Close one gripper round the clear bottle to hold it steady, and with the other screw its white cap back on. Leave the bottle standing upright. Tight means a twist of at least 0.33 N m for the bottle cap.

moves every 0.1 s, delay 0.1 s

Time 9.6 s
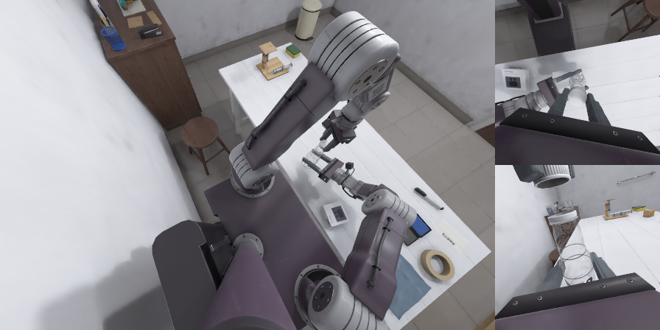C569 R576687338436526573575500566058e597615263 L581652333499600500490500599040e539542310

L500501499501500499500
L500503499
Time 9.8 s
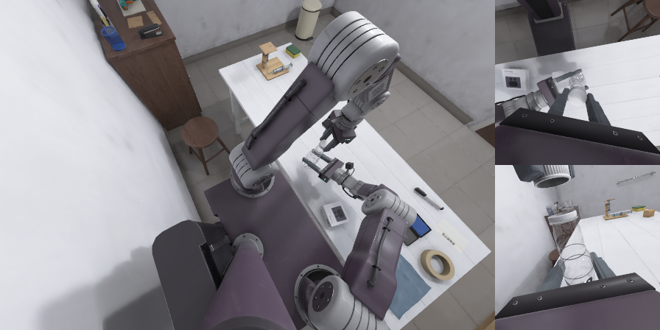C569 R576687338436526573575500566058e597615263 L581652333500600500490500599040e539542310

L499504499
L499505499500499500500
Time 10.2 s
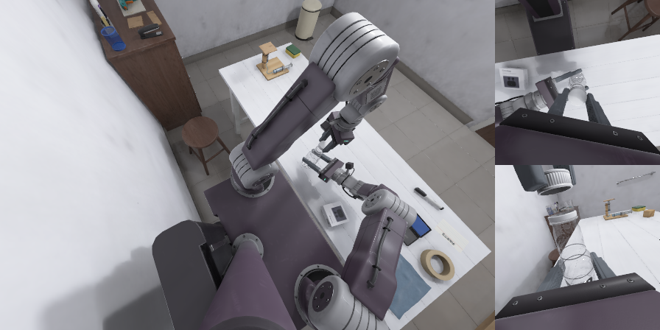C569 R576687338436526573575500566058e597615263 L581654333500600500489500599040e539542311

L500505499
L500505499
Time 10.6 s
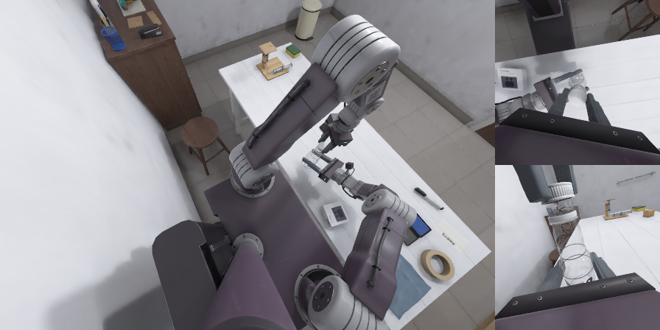C569 R576687338436526573575500566058e597615263 L581657333500600500489500599040e541544311

L499505499
L500505500
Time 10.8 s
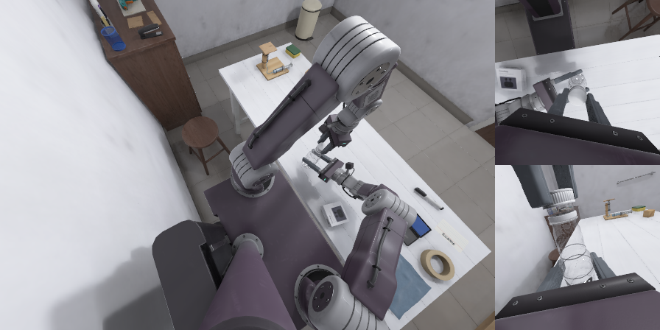C569 R576687338436526573575500566058e597615263 L581658333500600500489500599040e541544312

L500504500
R500499499 L499499499
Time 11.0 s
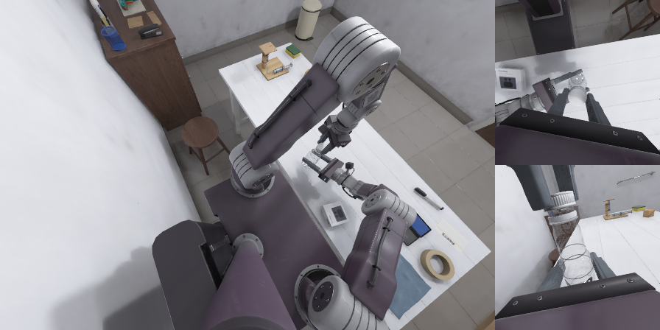C569 R576687339436526573575500566058e597615263 L581658333500600500489500599040e542544312

hold
hold
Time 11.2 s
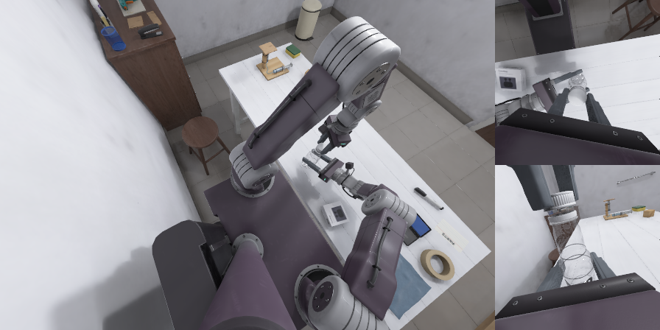C569 R576687339436526573575500566058e597615263 L581658333500600500489500599040e542544312

hold
hold
hold
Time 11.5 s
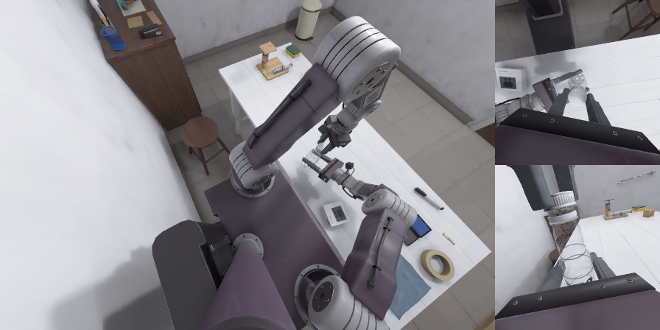C569 R576686338436526573575500566058e597615263 L581658333500600500489500599040e542544312

L500499500500519500500
L500500499500538500500
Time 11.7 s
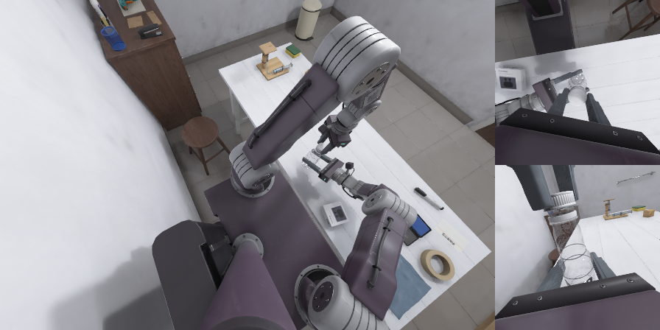C569 R576686338436526573575500566058e597615263 L581658333500600500493500600040e542544312

R499499499 L500500499500548500500
L499500499500552500500
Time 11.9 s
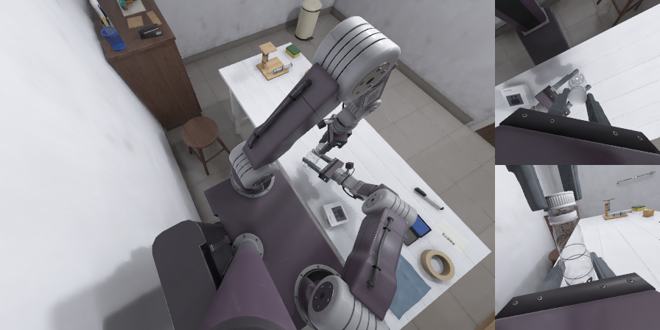C569 R576687338437526573575500566058e597615263 L581658333500600500525500597040e542544312

L499500499500555500500
L499500499500556500500
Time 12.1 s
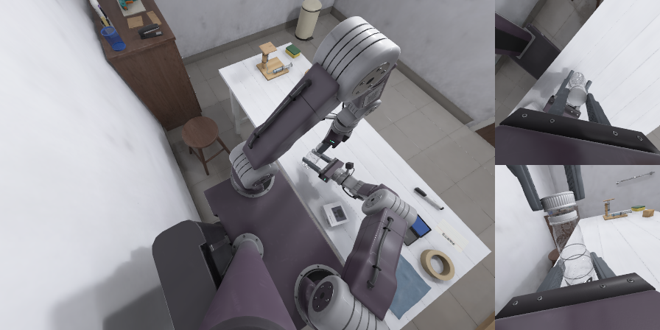C569 R576687338437526573575500566058e597615263 L581658333500600500561500579040e542544312

L499500499500556500500
L499500499500555500500
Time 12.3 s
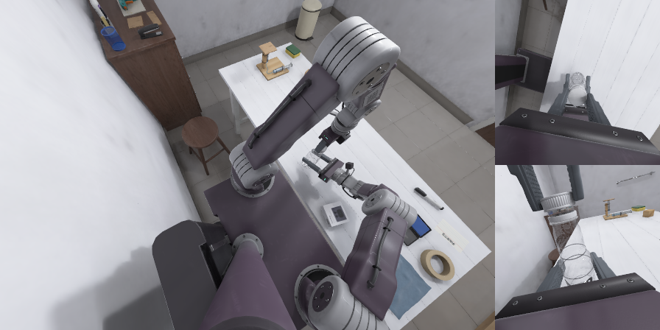C569 R576687338437526573575500566058e597615263 L581658333500600500588500547040e542544312

L499500499500555500500
L500500499500555500500
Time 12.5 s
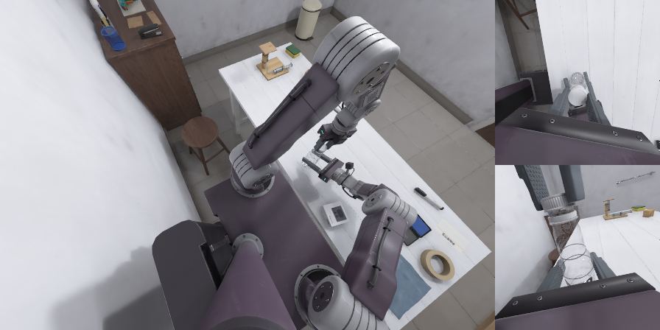C569 R576687338437526573575500566058e597615263 L581659333500600499600500508040e542544312

L500500499500555500500
L499500499500556500500
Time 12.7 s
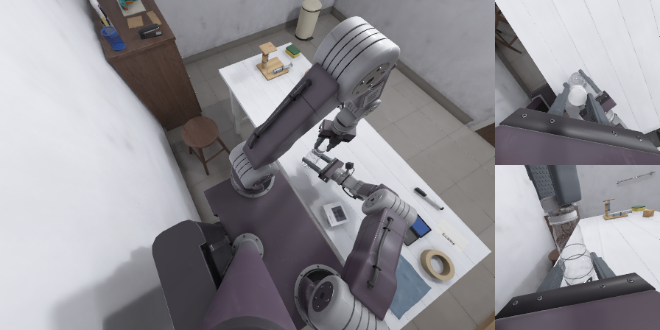C569 R576687338437526573575500566058e597615263 L581659333500600499595500468040e542544312

L499500499500556500500
L499500499500555500500
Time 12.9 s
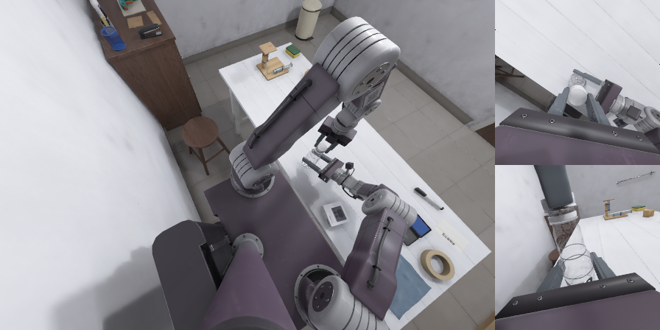C569 R576687338437526573575500566058e597615263 L581659333500600499573500432040e542545312

L499500499500551500500
L499500499500543500500
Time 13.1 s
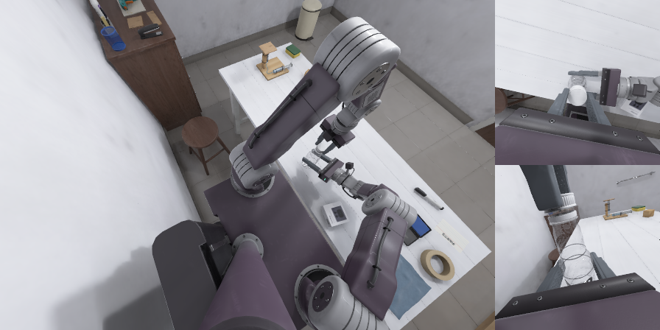C569 R576687338437526573575500566058e597615263 L581659333500600499540499409040e542545312

L499500499501526500500
hold
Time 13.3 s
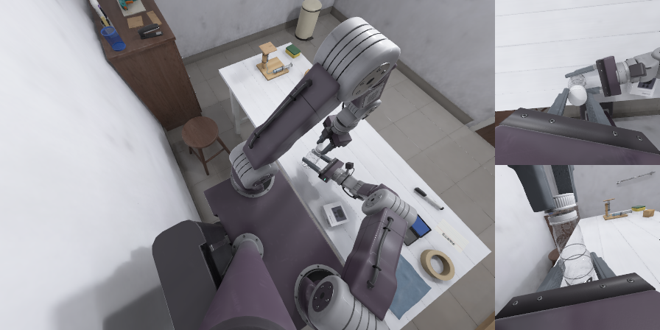C569 R576687338437526573575500566058e597615263 L581659333500600499513499401040e542545312

L500499499500501500500
hold
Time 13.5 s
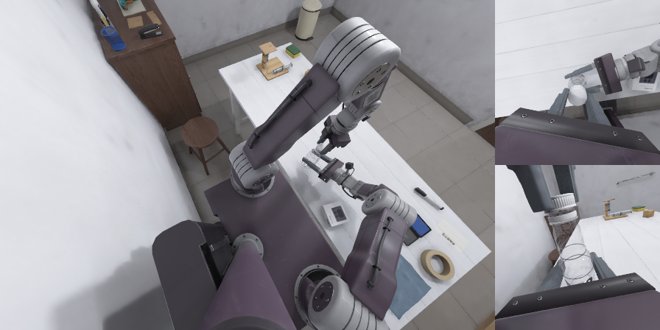C569 R576686338437526573575500566058e597615263 L581659333500600500510500400040e542545312

hold
L499499499500500500515
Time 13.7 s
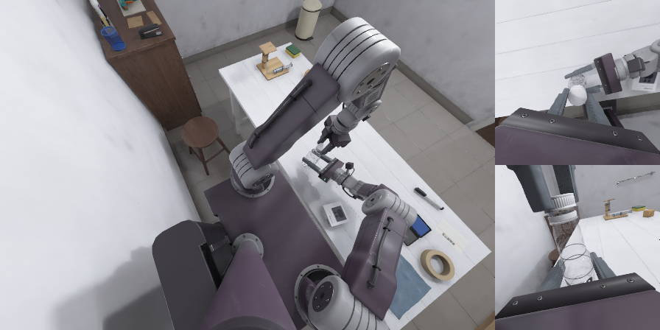C569 R576686338436526573575500566058e597615263 L581659333499600500510500400040e542545312

L499499499500500500513
hold
hold
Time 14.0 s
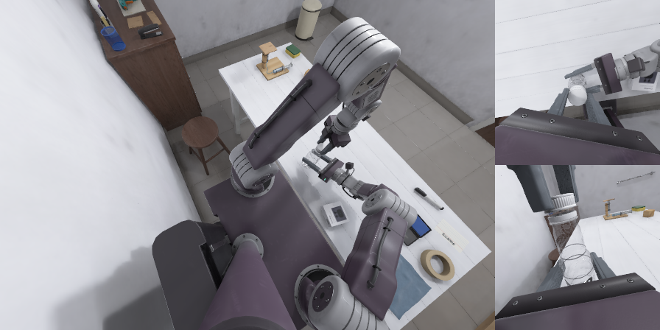C569 R576686338436526573575500566058e597615263 L581659333499600499510499400040e542545312

L500500499500498500500
L500500499501485499500
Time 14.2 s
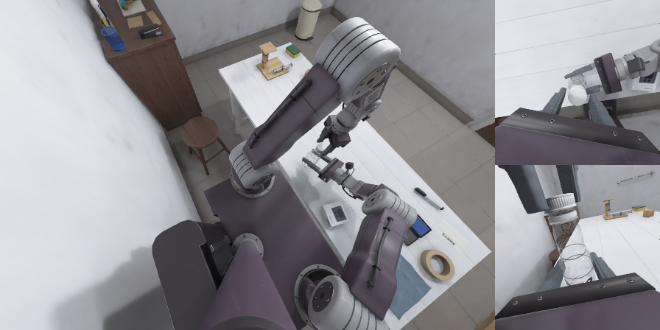C569 R576686338436526573575500566058e597615263 L581659333499600499510499400053e542545312

L500499499501469499500
L499499499500458500500
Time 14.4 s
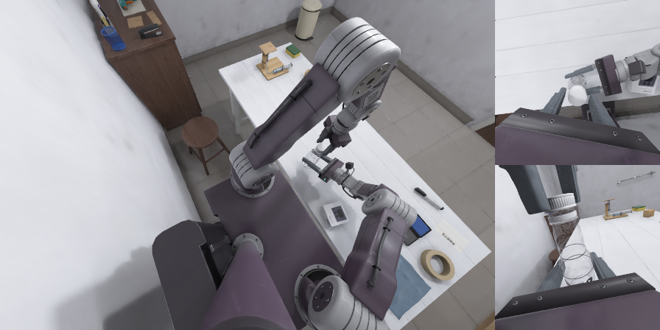C569 R576687338436526573575500566058e597615263 L581659333500600500519500402053e542545312

L499499499500452500500
L500499500500449500500
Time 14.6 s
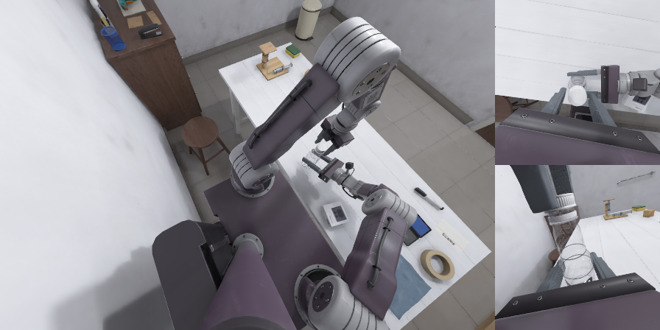C569 R576686338436526573575500566058e597615263 L581659333500600500548500412053e542545312

L500499499500448500500
L499499499500449500500
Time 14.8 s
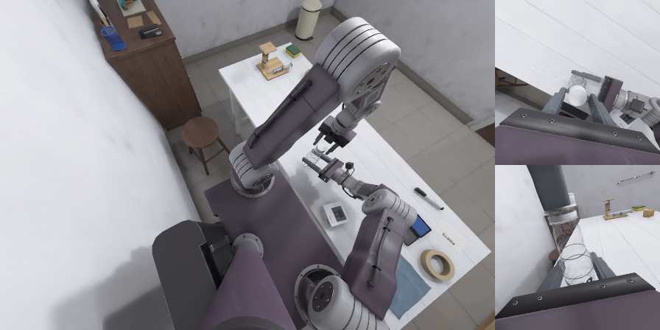C569 R576687338436526573575500566058e597615263 L581659333500600500577500436053e542545312

L499499499500449500500
L499499499500448500500
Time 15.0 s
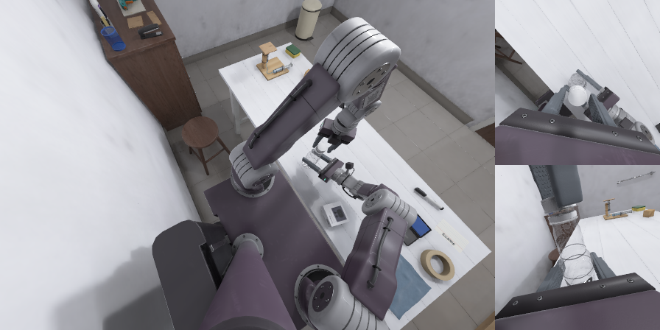C569 R576687338436526573575500566058e597615263 L581659333500600500595500470053e542545312

L499499499500448500500
L500499499501449500500
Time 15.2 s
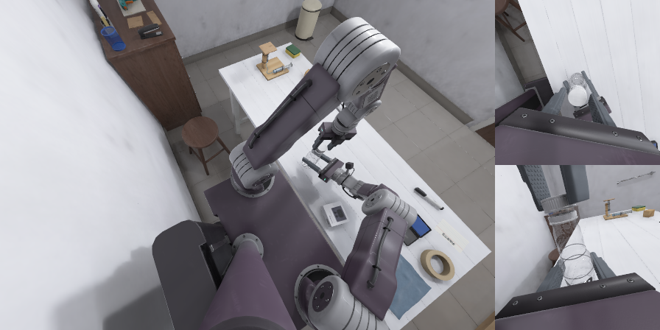C569 R576687338436526573575500566058e597615263 L581659333500600500600500508053e542545312

L500499499501450500500
L500500499500455499500
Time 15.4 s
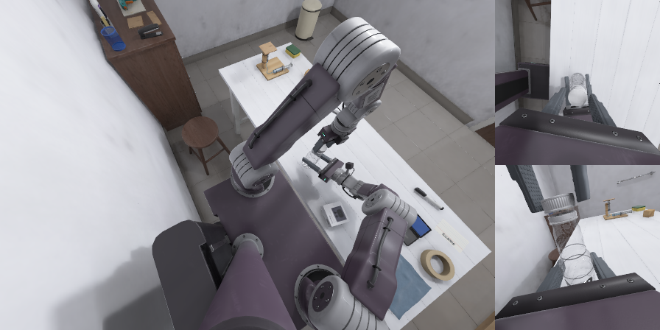C569 R576687338436526573575500566058e597615263 L581659333499600500589501545053e542545312

L499500499500462499500
L499499499500478500500
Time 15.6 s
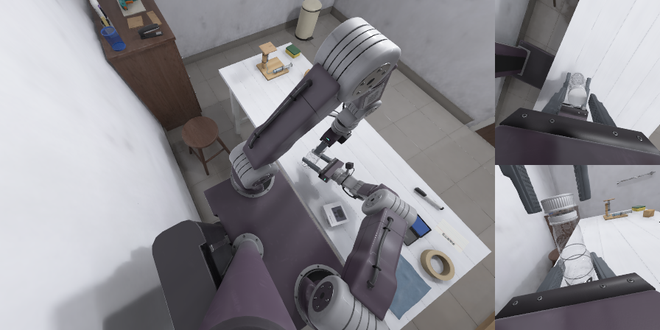C569 R576687338436526573575500566058e597615263 L581659333500600500569500573053e542545312

hold
L500499499500499500500
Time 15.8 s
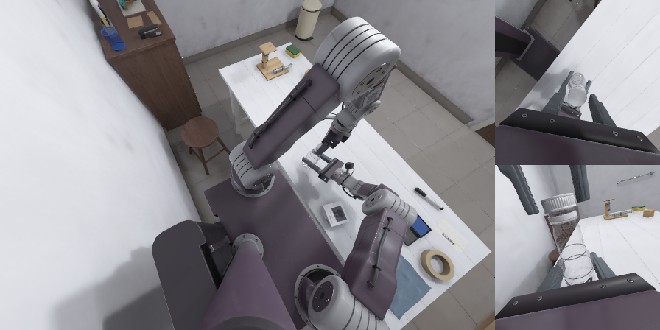C569 R576687338436526573575500566058e597615263 L581659333500600500553500585053e542545312

L500499499500500500460
L499499499500500500460
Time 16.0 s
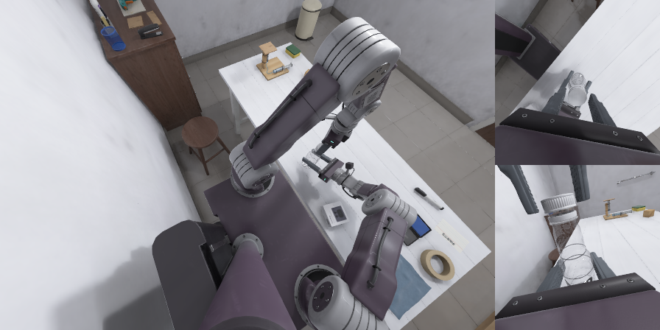C569 R576687338436526573575500566058e597615263 L581659333500600500553500585053e542545312

L499499499501500500460
L499499499501500500490
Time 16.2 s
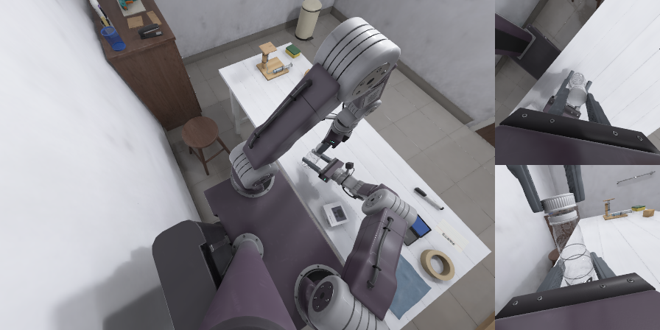C569 R576687338436526573575500566058e597615263 L581659333500600500553501585040e542545312

L500499499500503500490
L500500499500516500490
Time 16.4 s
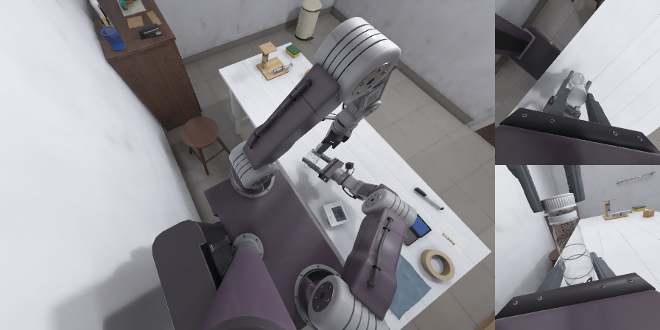C569 R576686338436526573575500566058e597615263 L581659333500600500552500585040e542545312

L499500499500531500500
L499500499500542500500
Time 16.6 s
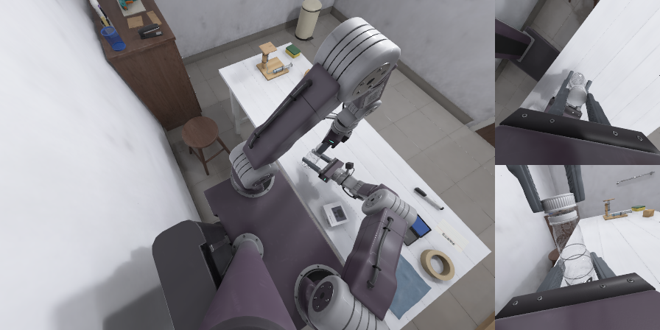C569 R576687338437526573575500566058e597615263 L581659333500600500561500580040e542545312

L499500500500549500500
L500500500500552500500
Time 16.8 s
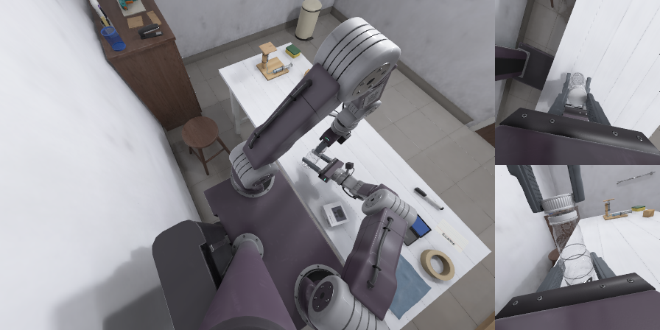C569 R576687338437526573575500566058e597615263 L581659333500600500582500557040e542545312

L500500499500552500500
L499500499501552500500
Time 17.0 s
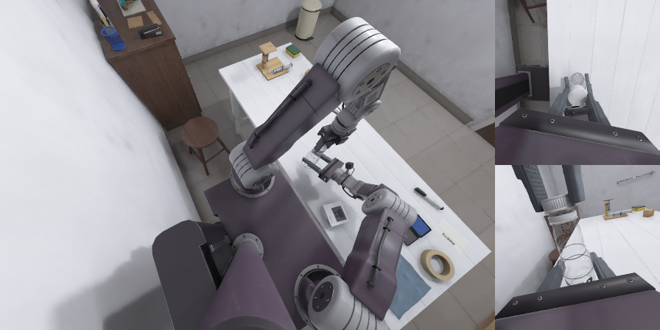C569 R576687339437526573575500566058e597615263 L581659333500600500598500522040e542545312

L499500499501552500500
L499500499500552500500
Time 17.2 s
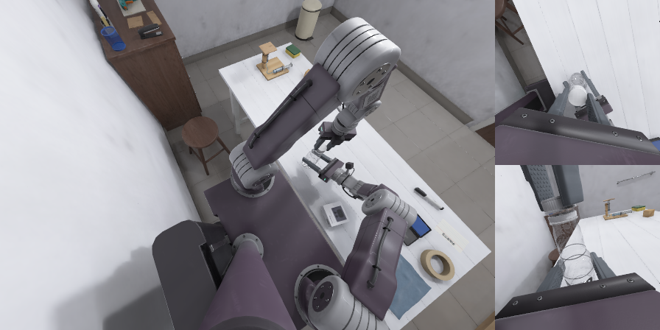C569 R576687338436526573575500566058e597615263 L581659333500600500599500484040e542545312

L500500500500552500500
L500500500500552500500
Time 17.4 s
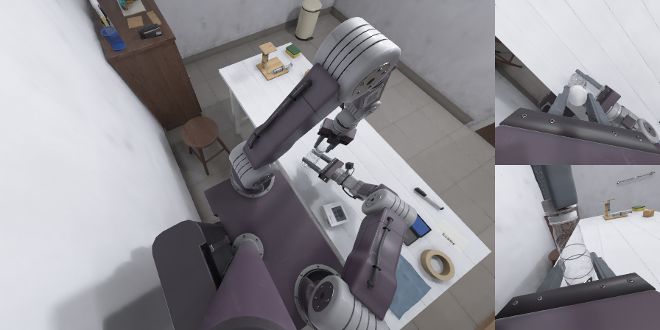C569 R576687338437526573575500566058e597615263 L581659333500600500585500447040e542545312

L500500499500551500500
L499500499501551500500
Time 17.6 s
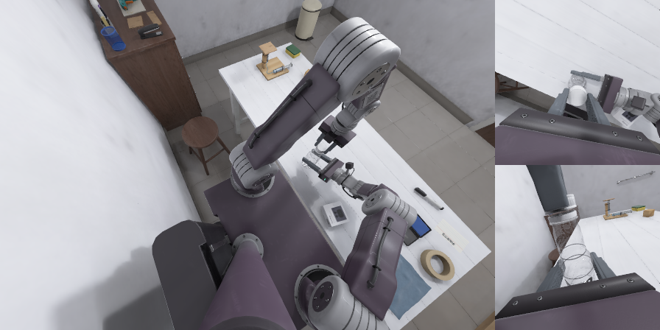C569 R576687338436526573575500566058e597615263 L581659333500600500559500419040e542545312

L499500499501552500500
L500500499500552500500
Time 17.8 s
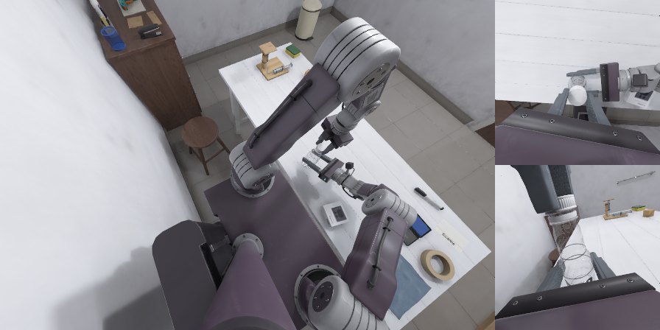C569 R576687338436526573575500566058e597615263 L581659333500600500524500403040e542545312

L500500499500552500500
L499500499500552500500
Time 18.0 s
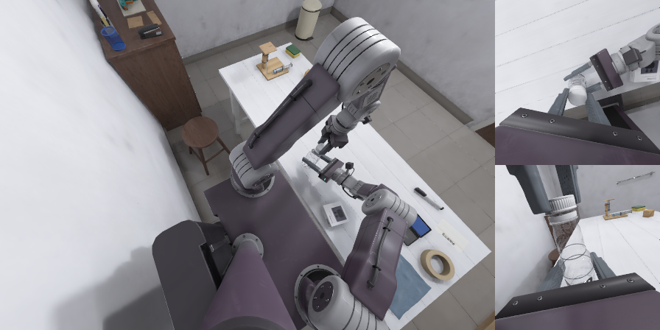C569 R576686338436526573575500566058e597615263 L581659333500600500486500401040e542545312

L499500499500552500500
L499500499500552500500
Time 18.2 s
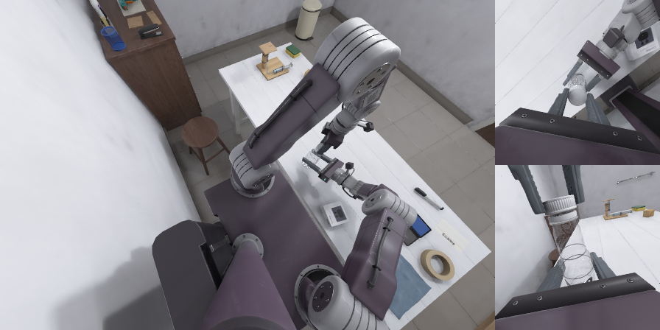C569 R576687338436526573575500566058e597615263 L581659333500600500449500414040e542545312

L500500499500552500500
L500500499500552500500
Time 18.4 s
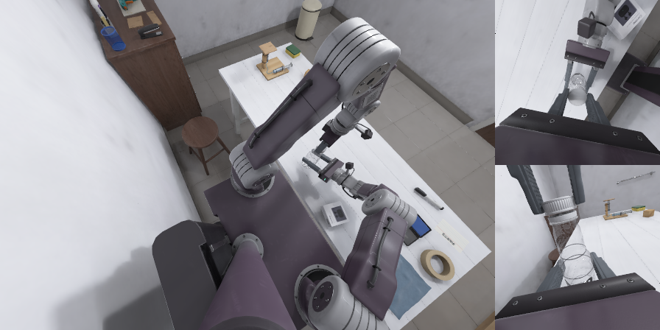C569 R576687338436526573575500566058e597615263 L581659333500600500420500440040e542545312

L499500499500551500500
L499500499500545499500
